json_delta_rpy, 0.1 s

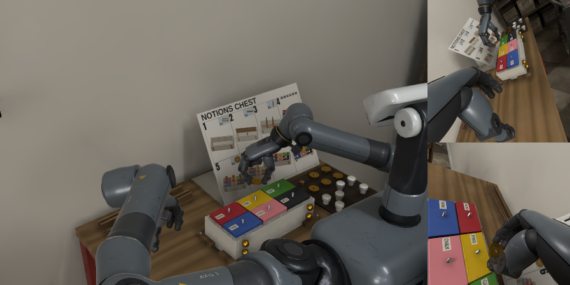R 576 -105 146, 1 1 -100, 64 77 1, 26, tips 17 24 124, 25 66 124, 6 65 124, -13 42 58. L 438 260 209, 1 0 -100, -52 85 0, 66, tips 17 -6 124, 27 -88 125, 6 -88 125, -13 -40 67. Base. Camera -333 623 936, 73 -47 -50, -54 -84 0

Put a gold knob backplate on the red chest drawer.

{"right": {"position": {"x": -4.9, "y": 22.4, "z": -0.2}, "rotation": {"roll": 0.2, "pitch": -0.1, "yaw": -0.2}, "grip": 0.11}, "left": {"grip": 0.69}}
